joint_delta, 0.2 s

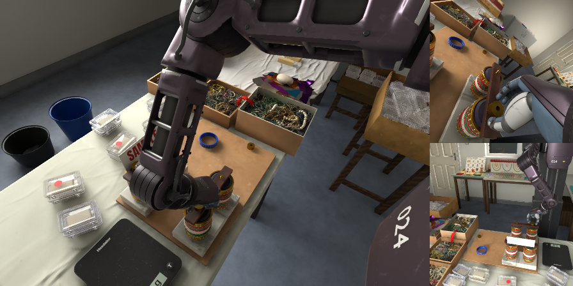R joints 82 13 -141 95 -90 73 20, 351 -148 178, 0 0 -100, -44 -90 0, 33, tips 13 16 105, 19 62 105, 5 62 105, -8 34 55, -18 33 50. Torso joints 881. Base. Camera 222 107 693, 26 -63 -73, -89 -46 8

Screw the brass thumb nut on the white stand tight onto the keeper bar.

R500500500499501500501489t500506500i500495500m500495500r500500500l500500500 B500500500
